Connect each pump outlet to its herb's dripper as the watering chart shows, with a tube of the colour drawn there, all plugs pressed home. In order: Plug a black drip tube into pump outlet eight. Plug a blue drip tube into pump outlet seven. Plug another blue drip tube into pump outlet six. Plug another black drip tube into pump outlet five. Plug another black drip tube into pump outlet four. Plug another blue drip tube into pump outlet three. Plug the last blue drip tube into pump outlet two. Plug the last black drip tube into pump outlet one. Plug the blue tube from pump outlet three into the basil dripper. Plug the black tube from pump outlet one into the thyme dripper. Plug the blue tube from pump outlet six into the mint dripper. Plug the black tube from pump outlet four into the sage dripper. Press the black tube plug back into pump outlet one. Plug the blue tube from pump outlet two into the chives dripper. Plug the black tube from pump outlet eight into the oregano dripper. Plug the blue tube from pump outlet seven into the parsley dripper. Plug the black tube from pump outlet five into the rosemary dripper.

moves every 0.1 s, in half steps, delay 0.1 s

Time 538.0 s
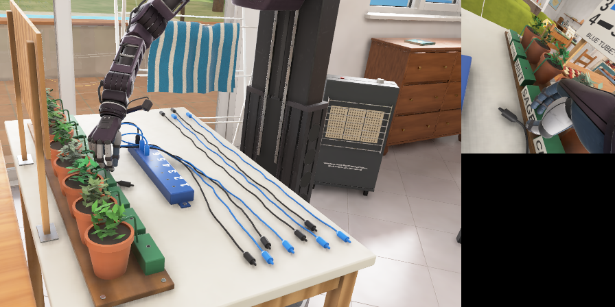C524 R439622493510599491478493403018t513524605i520555605m505554604r492534556l482532550e444549578

R532520496
R542532496502502500500m501503502
R542542498m501505504
R528542498m500506503
R512538496m500505502
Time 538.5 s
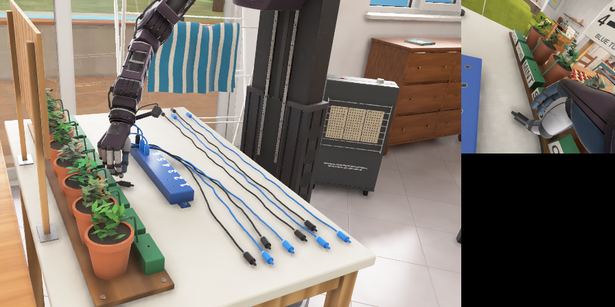C524 R446628492510599491477493403018t513524605i520555605m506554605r492534556l482532550e451554576

R502528498
R500524500m499505501
R500524500
hold
Rr499501501
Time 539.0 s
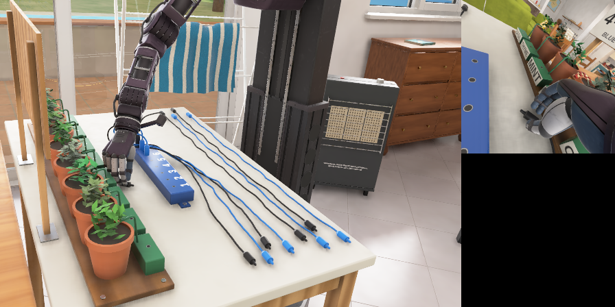C524 R447630492508599488477490403018t513524605i520555605m506554606r492533555l482532550e453554574

Rm498506501
hold
Rt500505500i500496500m499498500
Rm499497500
R500522502t500501500i499500500m500499500
